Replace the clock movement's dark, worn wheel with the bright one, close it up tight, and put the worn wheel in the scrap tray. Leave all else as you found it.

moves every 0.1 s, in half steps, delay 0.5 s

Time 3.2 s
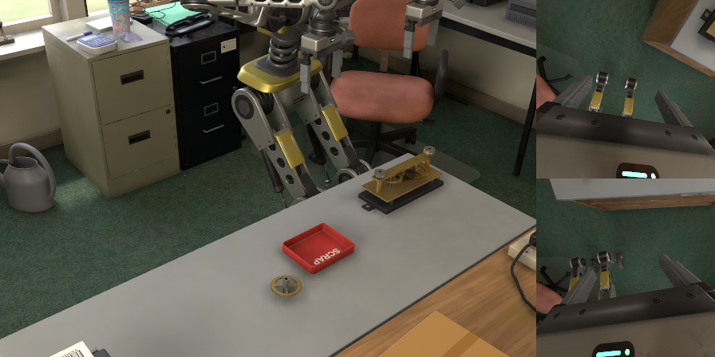C533 R531666611500600500435500424110e459613620 L598663658500600500435500424110e630619722

hold
B500500497
B500500491
B500500481
B500500472
R498500500 B500500463
L498500499 B500500454
B500500447
R498500499 B500500440
B500500434
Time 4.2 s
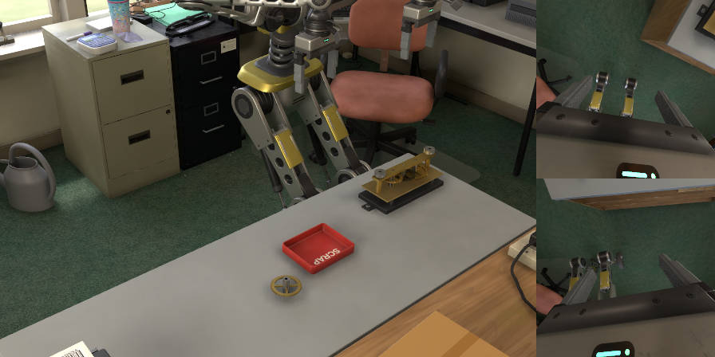C533 R525666610500600500431500428110e454613624 L595663654500600500431500428110e629619717

B500500429
B500500426
B500500423
B500500421
B500500420
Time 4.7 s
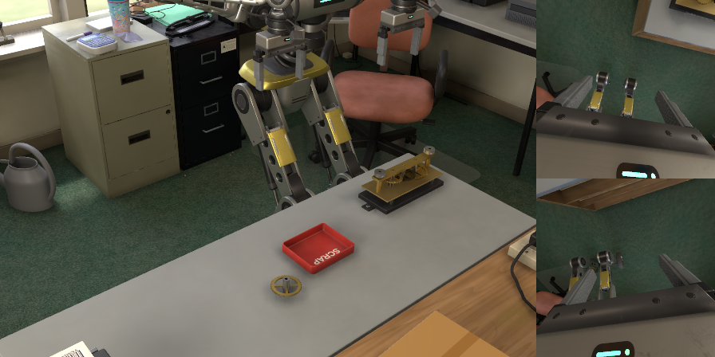C533 R500666613500600500417500444110e433613641 L578663641500600500417500444110e625619695

B500500421
B500500422
B500500425
B500500429
B500500434
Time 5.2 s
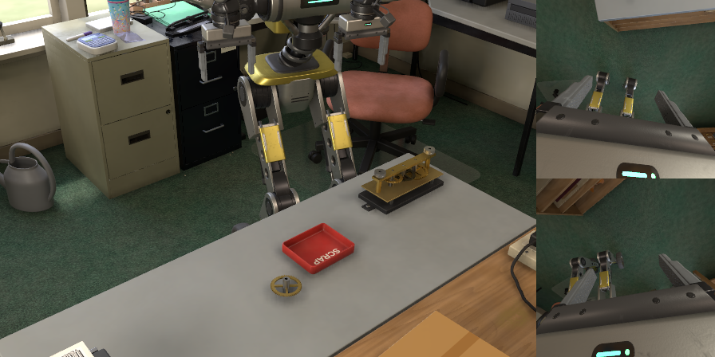C533 R468666625500600500404500471110e412613672 L550663629500600500404500471110e611619667

B500500440
B500500447
B500500454
B500500462
R502500500 B500500471
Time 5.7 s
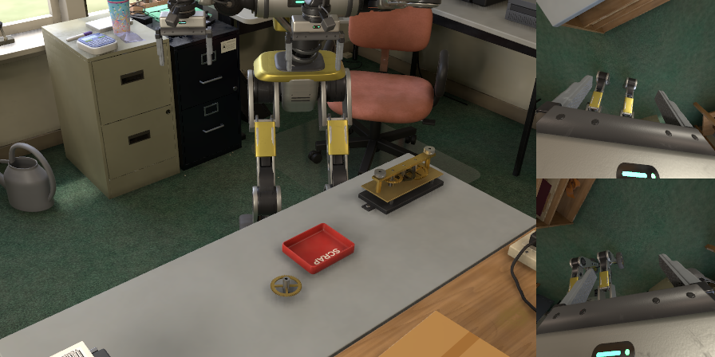C533 R440666647500600500400500501110e401613705 L520663626500600500400500501110e591619645

L502500500 B500500481
B500500490
R501500498 L502500500 B503500497
B511500500
B522500501
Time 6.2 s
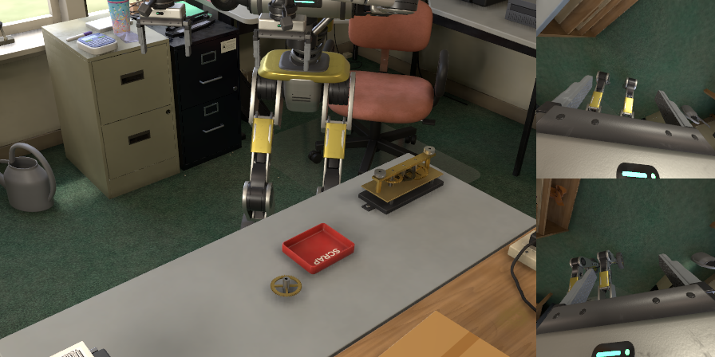C533 R429666660500600500401500515110e399613726 L505663628500600500401500515110e576619635

B534500500
B545500500
B553500500
B559500501
B562500501
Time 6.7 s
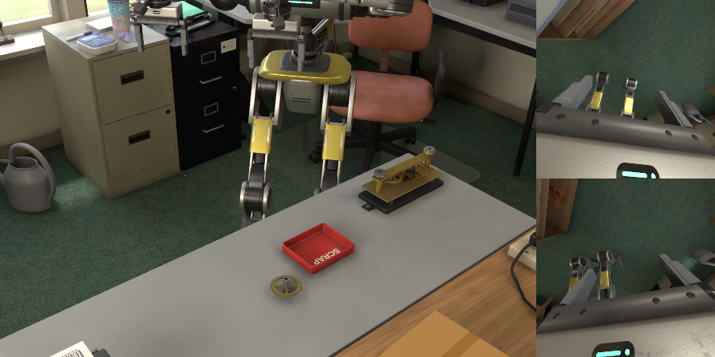C533 R428666657500600500401500517110e399613723 L503663624500600500401500517110e574619630

B564500500
B564500500
B561500500
B556500501
B549500501
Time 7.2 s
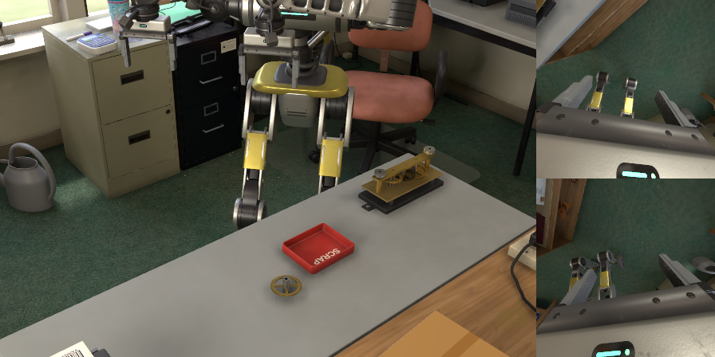C533 R422666624500600500401500516110e394613694 L498663591500600500401500516110e570619601

B540500500
B530500500
B519500500
hold
B500500505
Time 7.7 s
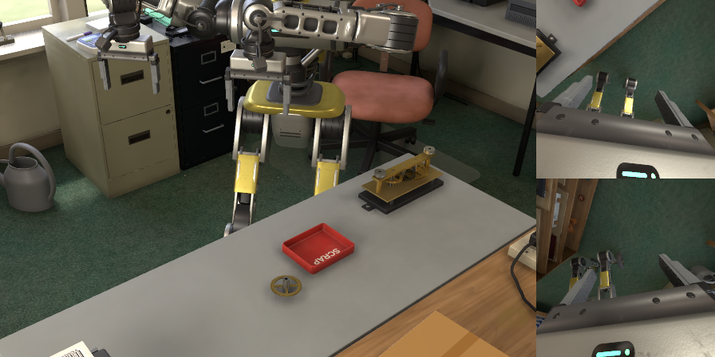C533 R418666595500600500401500516110e389613661 L493663562500600500401500516110e564619569

B499500515
R500500500 B500500527
B501500538
R502500500 L502500500 B501500547
B500500555
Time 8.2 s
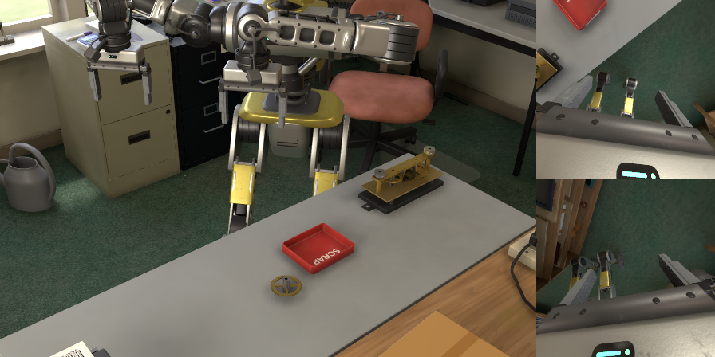C533 R417666586500600500401500516110e387613652 L492663554500600500401500516110e563619560

L502500500 B500500562
B500500568
R501500498 L502500500 B500500573
B500500576
B500500578
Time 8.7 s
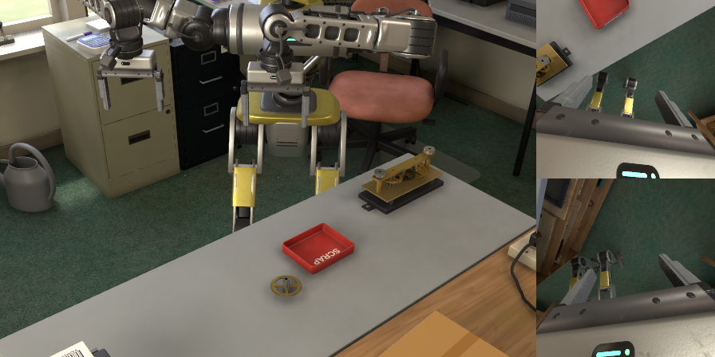C533 R430666570500600500400500498110e389612633 L510663552500600500400500498110e577619569

B500500578
B500500576
B500500573
B500500568
B500500562
